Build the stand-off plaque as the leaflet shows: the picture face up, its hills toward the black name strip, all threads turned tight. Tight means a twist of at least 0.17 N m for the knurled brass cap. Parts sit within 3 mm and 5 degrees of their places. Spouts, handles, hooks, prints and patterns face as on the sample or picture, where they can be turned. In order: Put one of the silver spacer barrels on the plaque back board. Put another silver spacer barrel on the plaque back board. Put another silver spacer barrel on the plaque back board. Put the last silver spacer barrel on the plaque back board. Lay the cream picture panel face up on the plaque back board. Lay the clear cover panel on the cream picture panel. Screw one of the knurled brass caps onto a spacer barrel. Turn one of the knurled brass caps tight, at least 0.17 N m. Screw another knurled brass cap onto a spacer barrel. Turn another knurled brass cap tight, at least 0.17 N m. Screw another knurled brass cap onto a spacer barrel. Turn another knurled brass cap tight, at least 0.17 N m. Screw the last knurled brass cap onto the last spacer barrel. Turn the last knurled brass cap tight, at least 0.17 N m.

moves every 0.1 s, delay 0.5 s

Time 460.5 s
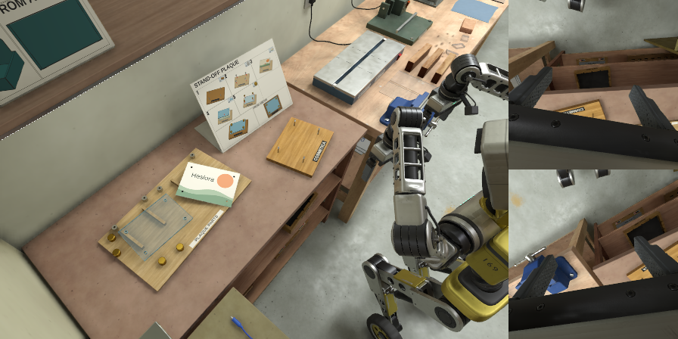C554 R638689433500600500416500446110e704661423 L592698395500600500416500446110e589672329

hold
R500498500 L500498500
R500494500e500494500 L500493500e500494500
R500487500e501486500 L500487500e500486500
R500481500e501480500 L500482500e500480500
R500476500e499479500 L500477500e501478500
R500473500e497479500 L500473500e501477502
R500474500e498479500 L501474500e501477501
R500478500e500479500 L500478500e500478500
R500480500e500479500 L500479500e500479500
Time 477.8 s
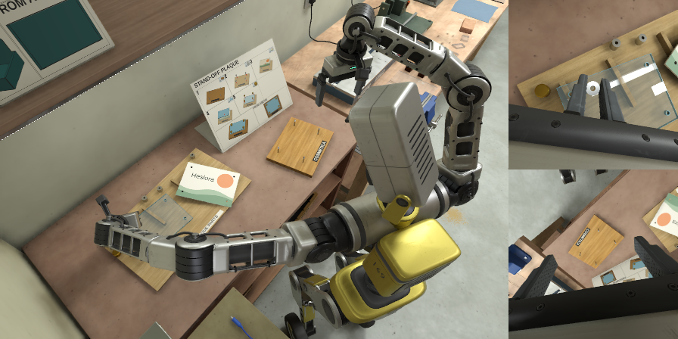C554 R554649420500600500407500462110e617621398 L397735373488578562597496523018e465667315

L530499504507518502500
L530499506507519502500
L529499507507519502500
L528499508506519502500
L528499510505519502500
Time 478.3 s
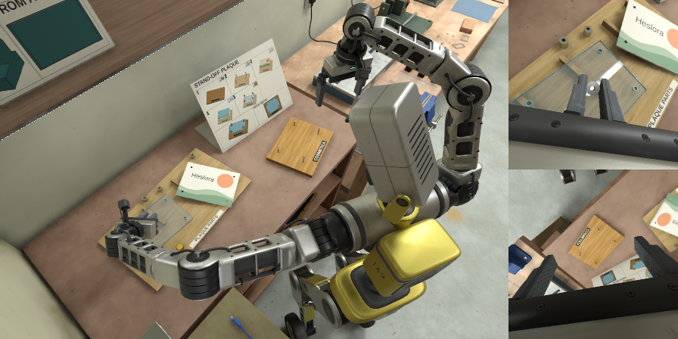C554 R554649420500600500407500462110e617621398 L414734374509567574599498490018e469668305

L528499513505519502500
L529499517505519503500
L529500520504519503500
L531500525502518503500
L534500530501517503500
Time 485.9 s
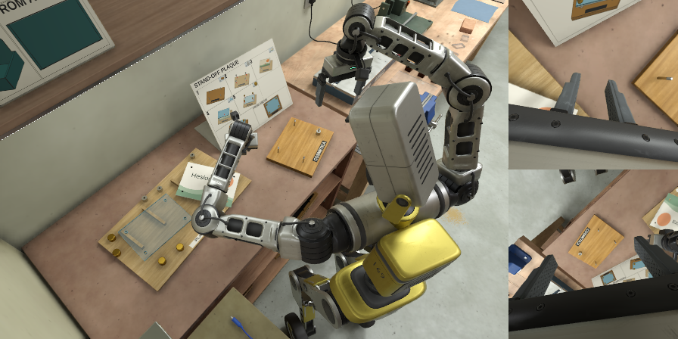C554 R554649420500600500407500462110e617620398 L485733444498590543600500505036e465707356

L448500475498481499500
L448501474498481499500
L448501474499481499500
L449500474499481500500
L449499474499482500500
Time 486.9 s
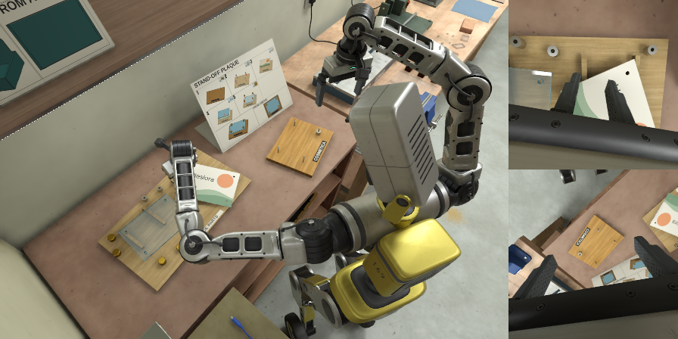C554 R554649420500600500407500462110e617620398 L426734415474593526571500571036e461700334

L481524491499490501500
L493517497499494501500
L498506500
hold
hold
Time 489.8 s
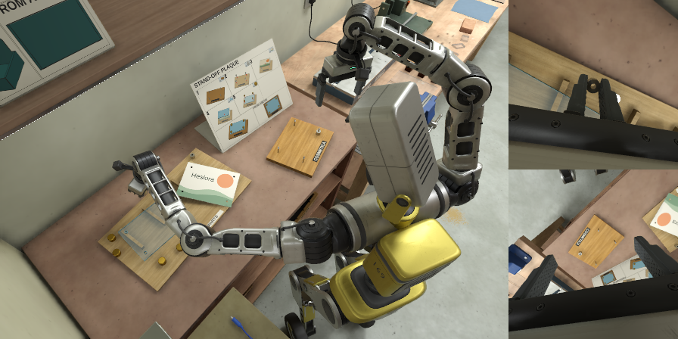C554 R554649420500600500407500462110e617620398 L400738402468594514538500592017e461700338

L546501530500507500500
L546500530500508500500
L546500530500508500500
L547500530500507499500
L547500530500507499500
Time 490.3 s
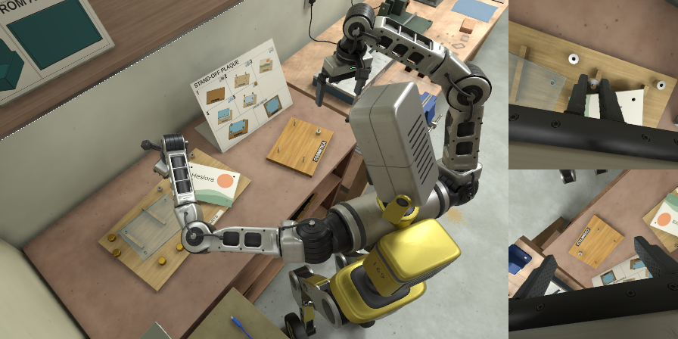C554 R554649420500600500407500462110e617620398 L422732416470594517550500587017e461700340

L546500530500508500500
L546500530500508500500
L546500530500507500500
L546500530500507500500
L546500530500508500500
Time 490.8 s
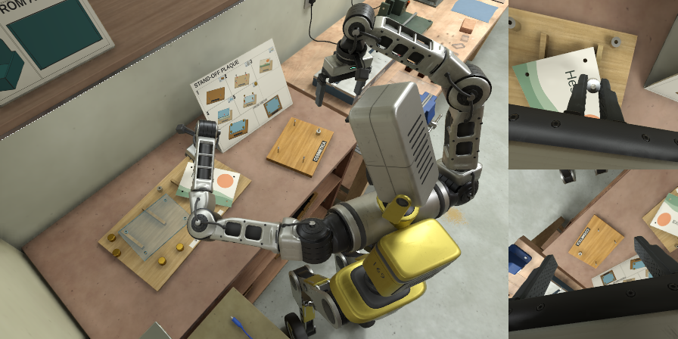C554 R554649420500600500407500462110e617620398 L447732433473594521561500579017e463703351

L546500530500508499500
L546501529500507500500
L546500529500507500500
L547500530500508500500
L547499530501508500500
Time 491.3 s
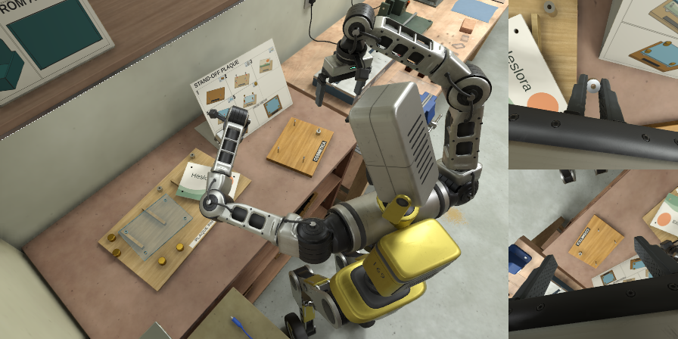C554 R554649420500600500407500462110e617620398 L472732449476594525571500570017e470705367

L547500530501507500500
L546500530500507500500
L546500530500508500500
L546500529501508500500
L547500529501507500500
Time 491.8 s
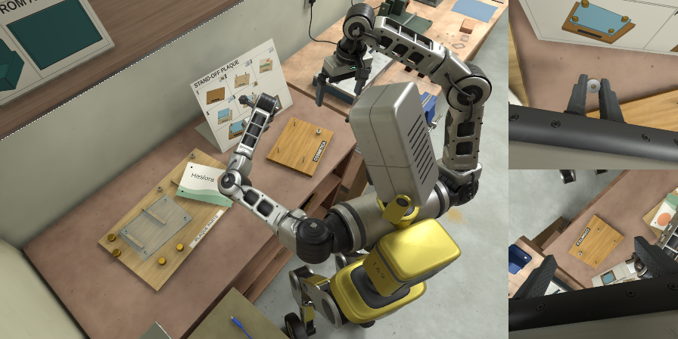C554 R554649420500600500407500462110e617620398 L497732465480594527581500559017e482705385

L546499529500507500500
L542499527500507500500
L535500523501506499500
L520500513
hold
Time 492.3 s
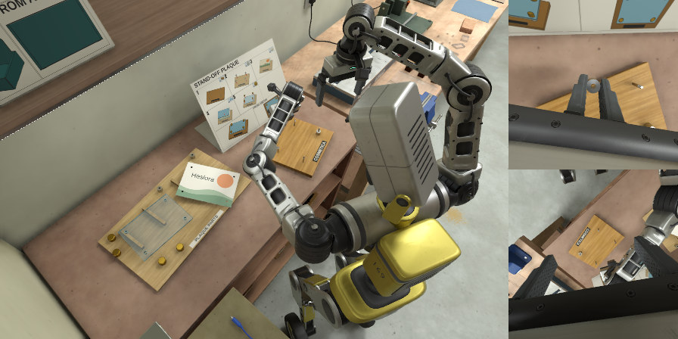C554 R554649420500600500407500462110e617620398 L522733481484594530588500548017e501700399

L500500501500500500500
hold
hold
L500508500
L499517500
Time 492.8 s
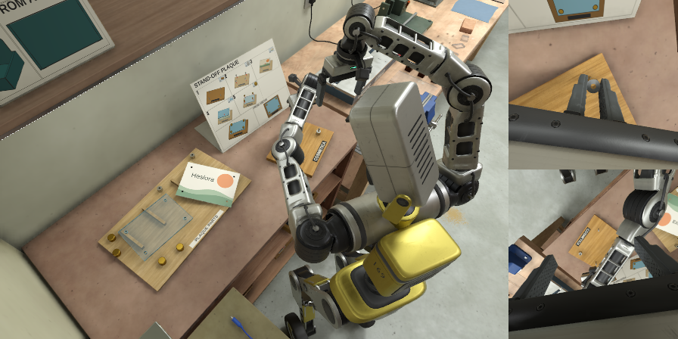C554 R554649420500600500407500462110e617620398 L539732492487594531592500539017e522694407

L499518500
L499513500
L500510500
L500508500
L500505500
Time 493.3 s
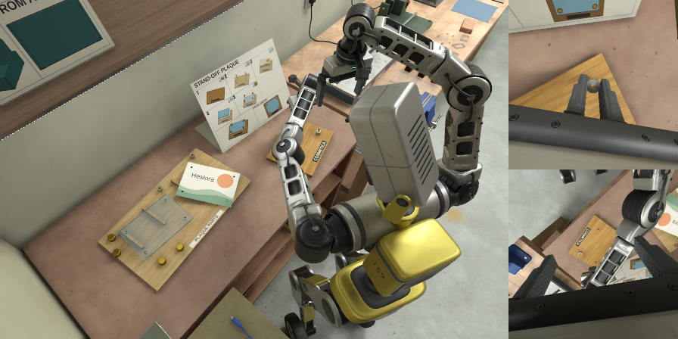C554 R554649420500600500407500462110e617620398 L539735492487594531592500539017e523694408

hold
hold
hold
L500508500
L500515500
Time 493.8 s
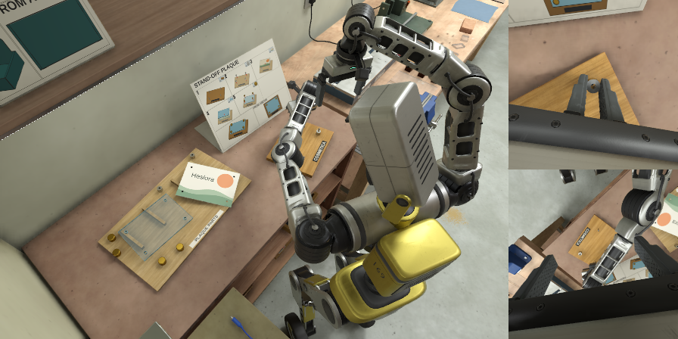C554 R554649420500600500407500462110e617620398 L538741492487594531592500539017e523698407

L500519500
L500519500500500500519
L501511500
hold
hold
hold
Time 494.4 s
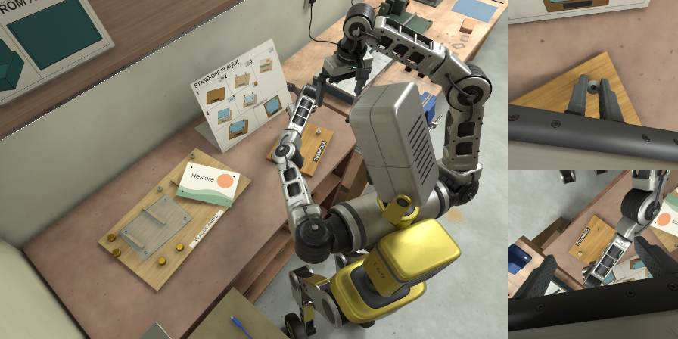C554 R554649420500600500407500462110e617620398 L538745492487594531592500539017e523699407

hold
L498484499500498500500
L495469498500496500500
L485462491500494500500
L473468483499493500500
L460480476498493499500
L454492472498493499500e455510483
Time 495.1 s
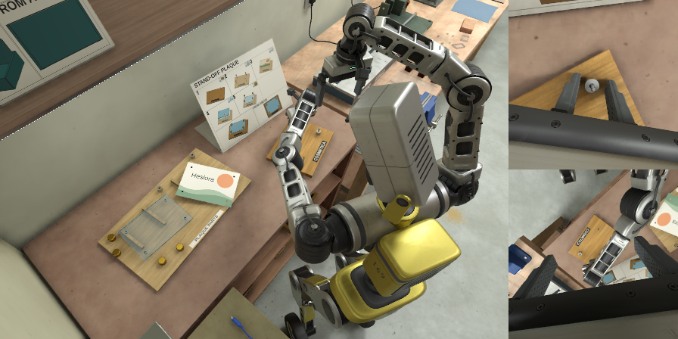C554 R554649420500600500407500462110e617620398 L539749492487594532592500539036e523702407

L453499470498492499500e457515479
L453501470498492499500e460511478
L453502471498493499500e463508477
L453501471498493499500
L453501471498492499500
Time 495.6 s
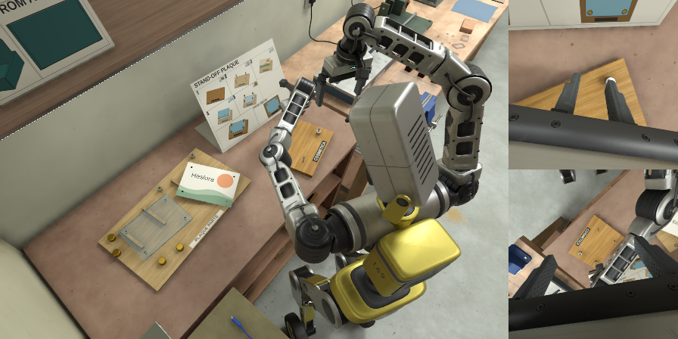C554 R554649420500600500407500462110e617620398 L528734486484594529587500549036e510697404

L453500471498492499500
L453500471498492498500
L453501471498493499500
L453500471498493499500
L453500471499492499500
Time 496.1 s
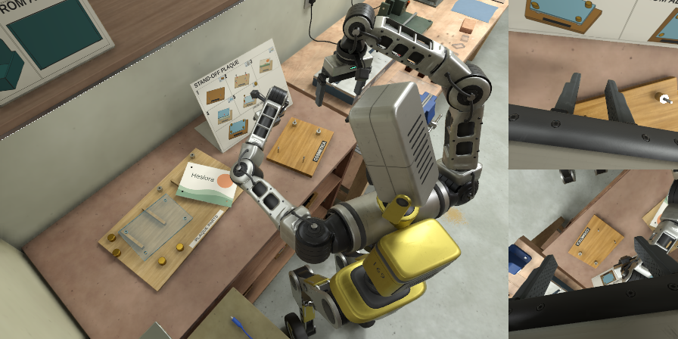C554 R554649420500600500407500462110e617620398 L503734470482595524580500560036e489703392

L453500471499492498500
L454500471498493499500
L454500471498493499500
L453501471499492499500
L453501470499492498500
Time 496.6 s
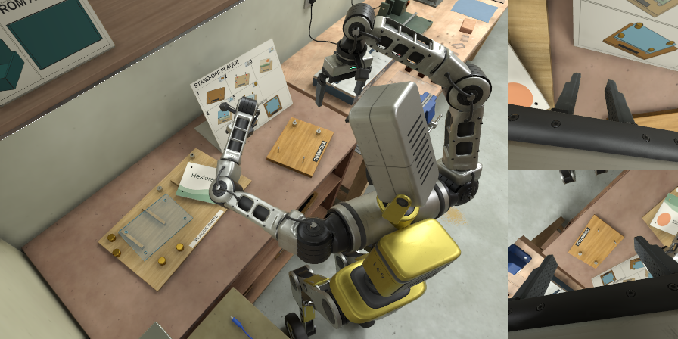C554 R554649420500600500407500462110e617620398 L478734454481596519571500571036e475704376

L454500471499492498500
L453499471499493499500
L453500471499493499500
L454500471499492499500
L454501471499492499500
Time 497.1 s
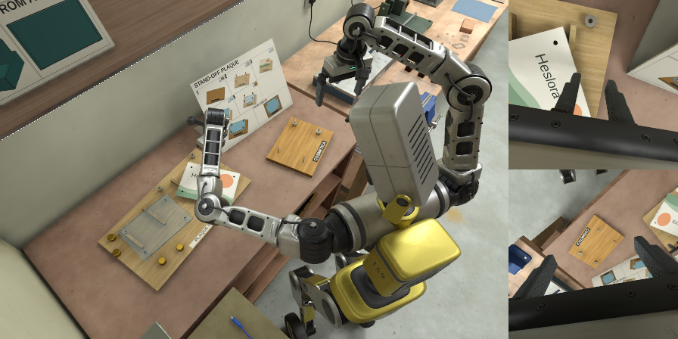C554 R554649420500600500407500462110e617620398 L455733440481597514561500579036e466702362

L454505472499493499500
L458512474499493499500
L470520481499494499500
L483523489500496500500
L493516496500498501500
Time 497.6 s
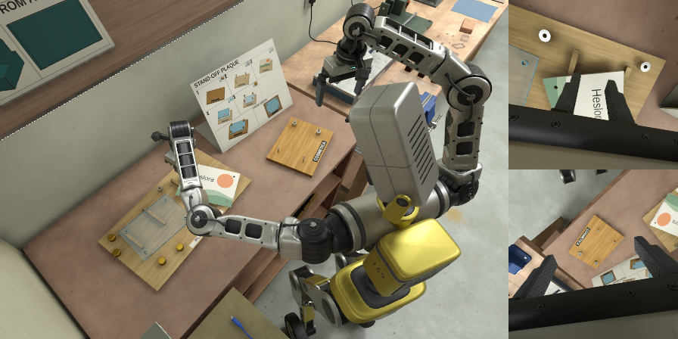C554 R554649420500600500407500462110e617620398 L430734424483598510549500587036e463700352

hold
L500501500
hold
L500501500500500500492
L500508500
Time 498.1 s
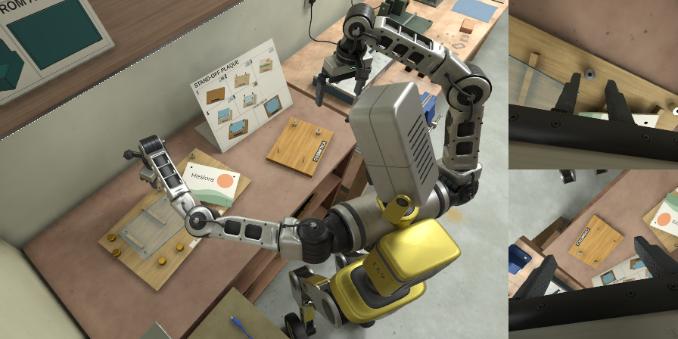C554 R554649420500600500407500462110e617620398 L410740411485599507538500592036e462699351

L500516500
L500519500
L501518500
L501511500
hold
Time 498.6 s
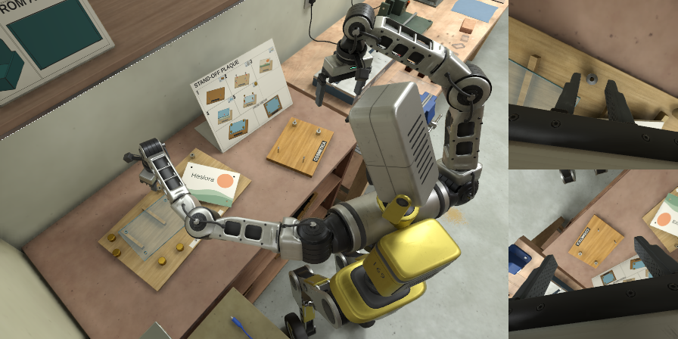C554 R554649420500600500407500462110e617620398 L409743410483598507537500593036e462700351

hold
L500500500500500500488
hold
hold
hold
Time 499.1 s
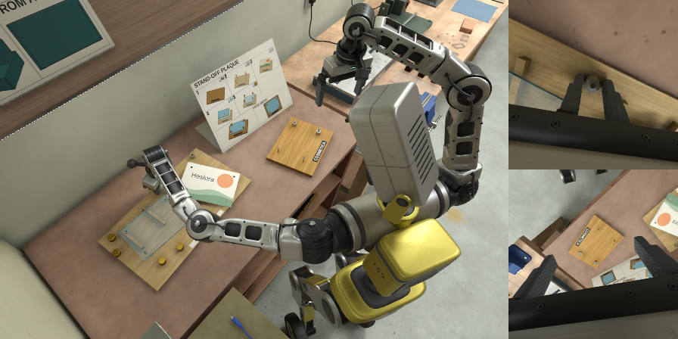C554 R554649420500600500407500462110e617620398 L409751410484598506537500593028e463703350

L500484500
L502469501
L511459504500502500500
L522461509500504500500
L535473514500508500500
L545487518500511499500
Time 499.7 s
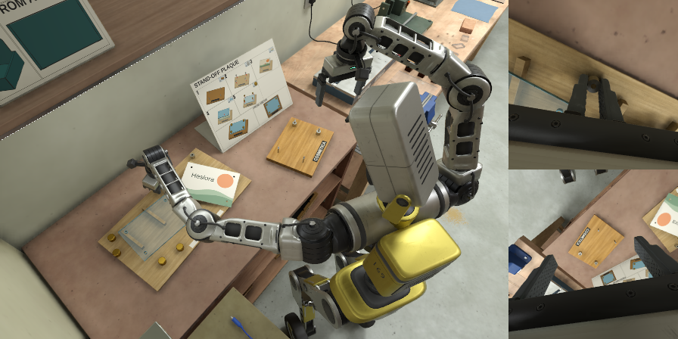C554 R554649420500600500407500462110e617620398 L409751410483598507537500593017e463703350

L550497520500512499500
L551500520500512500500
L551501520500512500500
L551501520499512499500
L551501521499512499500
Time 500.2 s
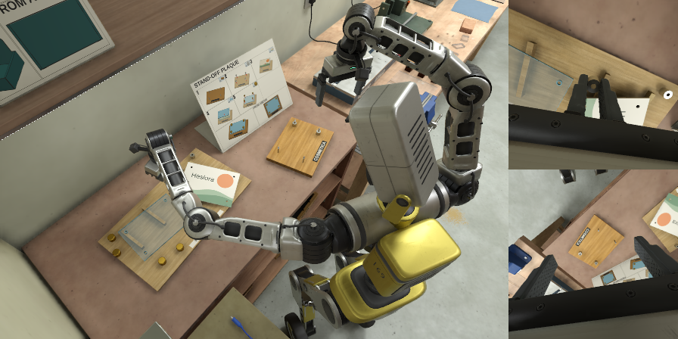C554 R554649420500600500407500462110e617620398 L418734414484598508543500590017e462698349

L551500521500512499500
L551500520500511500500
L551500520500512500500
L551500520500512499500e508499522
L550500520500512499500e509497523
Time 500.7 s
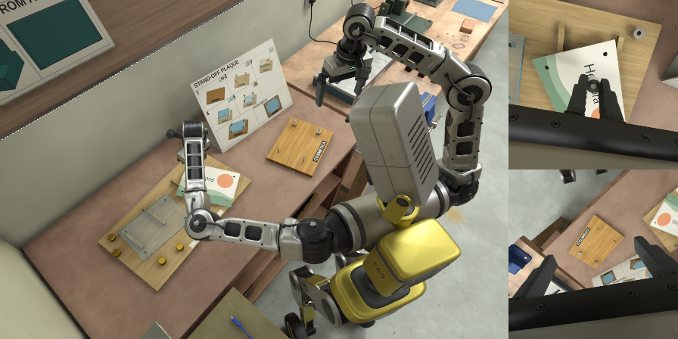C554 R554649420500600500407500462110e617620398 L442733423485598511560500580017e463701351

L550500520500512500500e510494524
L551500520500511500500e513495527
L551499520500511500500
L551500520500512499500
L551500520501512499500e519494528
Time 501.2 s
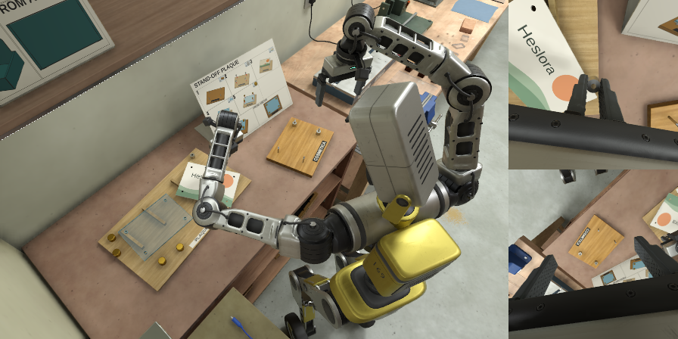C554 R554649420500600500407500462110e617620398 L472733436489598513577500563017e466703361

L550500519501511500500e520491527
L544499517500510500500e521493525
L537500515500509500500e520497521
L521500509e512498512
L507500503500502500500
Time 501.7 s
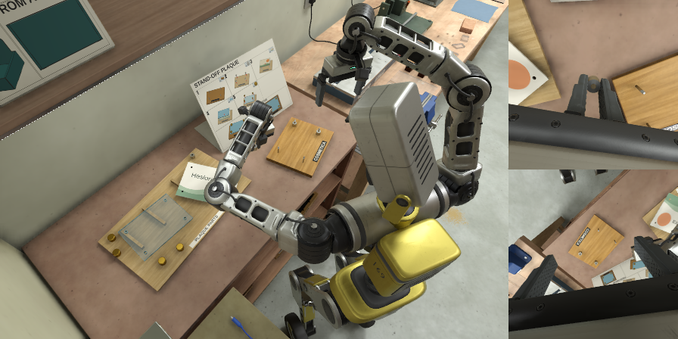C554 R554649420500600500407500462110e617621398 L497733445491598515588501547017e474701376

hold
L499500499500500499500
L500500500
L500502500
L500509500
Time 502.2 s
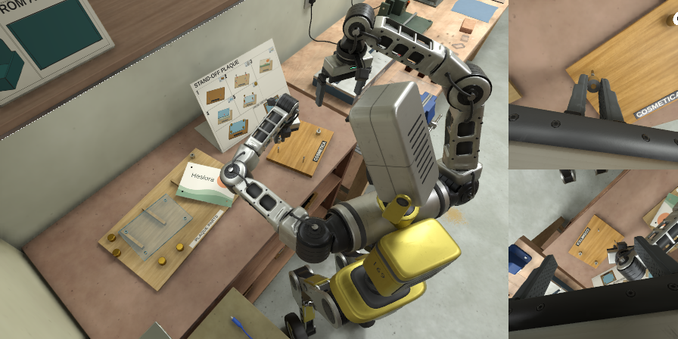C554 R554649420500600500407500462110e617620398 L520733454494598517595501530017e484698388

L500516499
L500517500
L499514500
L499510500
L500508500
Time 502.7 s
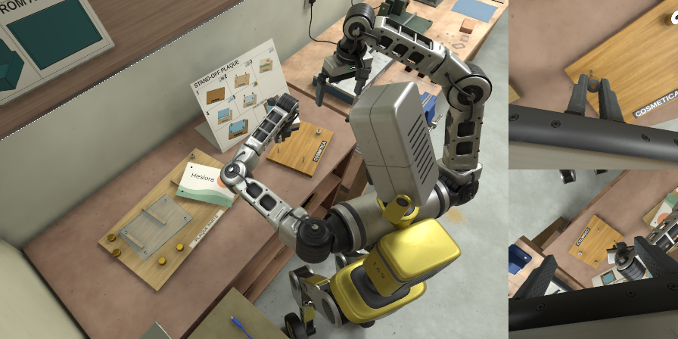C554 R554649420500600500407500462110e617620398 L520733455495598517596500530017e484698388

hold
hold
L500500500
hold
L500501500
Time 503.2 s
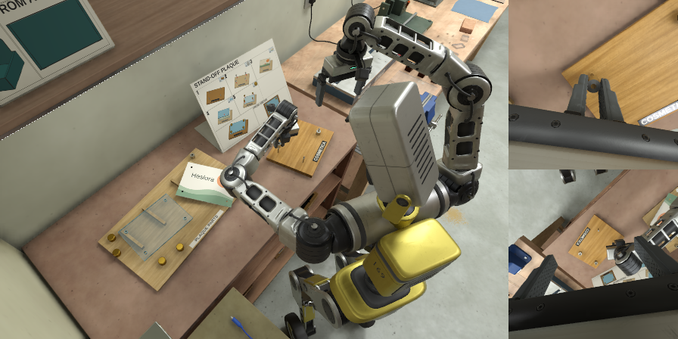C554 R554649420500600500407500462110e617620398 L520740455495598517596500530017e483702387

L500507500
L500515500
L500519500
L500517500500500500519
L500511500
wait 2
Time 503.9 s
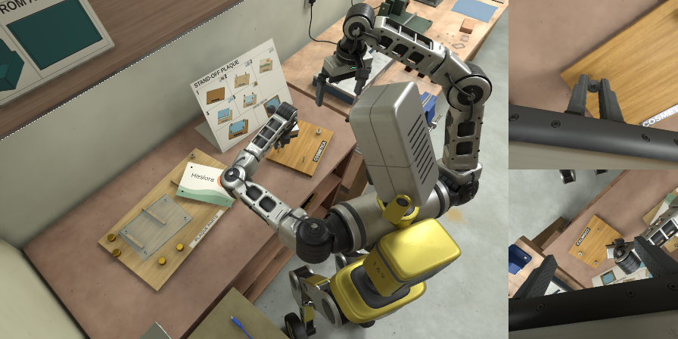C554 R554649420500600500407500462110e617620398 L520742455495598517596500530017e483703387

hold
hold
L499483499500498500500
L495468499500497500500
L481462500502496501500
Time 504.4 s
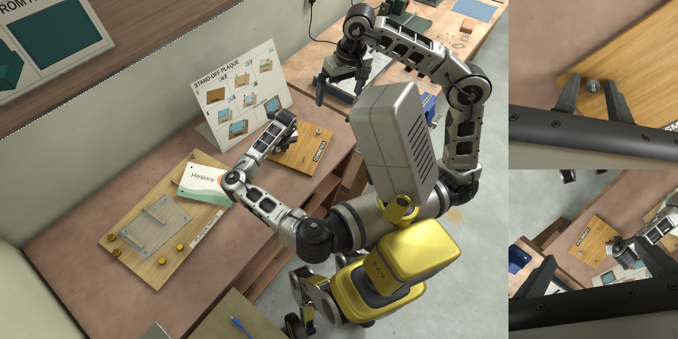C554 R554649420500600500407500462110e617620398 L520749455495598517596500530036e484706386

L465468499503495501500
L452480498504494501500
L446492497504493502500
L443499497504494502500
L443500497505494502500
L443500497505494503500
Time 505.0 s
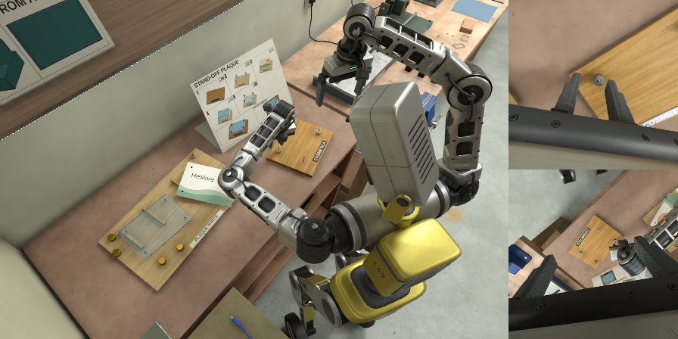C554 R554649420500600500407500462110e617620398 L515737454493598518594500534036e482701386

L443500497505494503500
L443500497504494502500
L442500497504494503500
L443499497504494503500
L443500497505493503500
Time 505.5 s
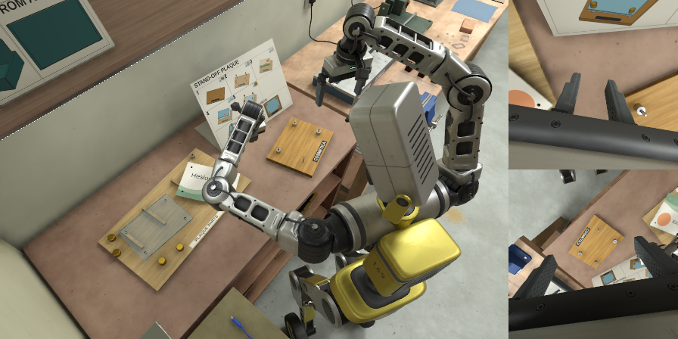C554 R554649420500600500407500462110e618620398 L485734453488596525589500545036e472698373

L444504498505493503500
L447511498505494504500
L462520498503496503500
L479524498501497501500
L492517500
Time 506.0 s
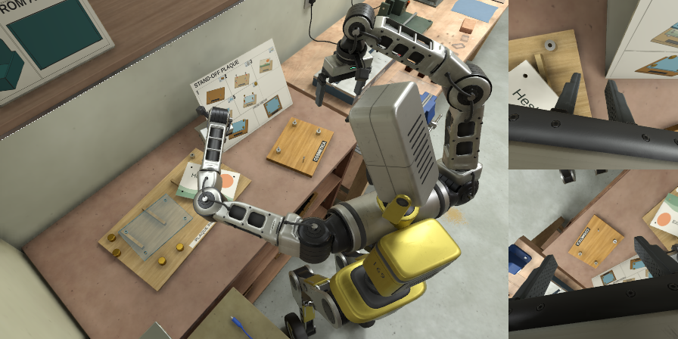C554 R554649420500600500407500462110e618620398 L455733451480593530584500555036e467698364

hold
hold
hold
hold
L500508500500499500492
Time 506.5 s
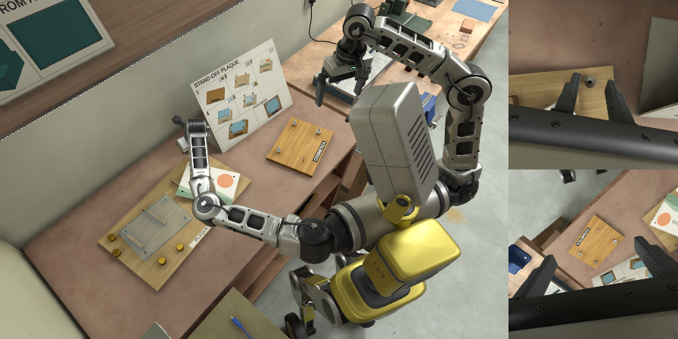C554 R554649420500600500407500462110e618620398 L434742449474591533579500562036e466700362

L500516499
L501521499500500500500
L500518500
L500511500
hold
hold
